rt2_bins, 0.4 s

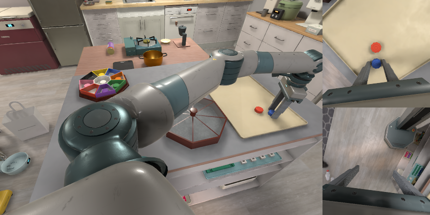R 438 -395 294, 0 0 -100, 0 100 0, 128. L 802 259 21, 0 1 -100, 69 73 0, 45. Base. Head 62 44. Camera 94 71 537, 33 64 -70, 88 -47 0

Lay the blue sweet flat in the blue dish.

0 128 128 128 128 128 128 0 128 128 128 127 127 128 172 128 128 128 128 128
